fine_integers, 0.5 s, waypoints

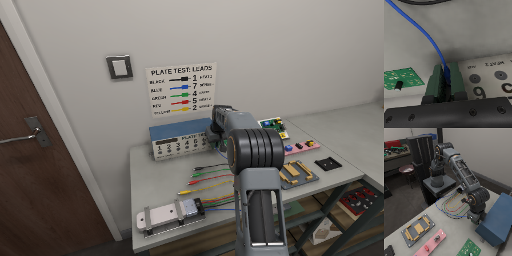R 623 -108 58, 21 2 -98, -6 100 0, 12. Base. Camera 24 146 586, 80 -19 -56, -24 -97 0
62316,-10834,5805,-911,29288,143,1174,0,0,0

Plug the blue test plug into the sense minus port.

62664,-10781,5742,-916,29165,183,74,16,0,3
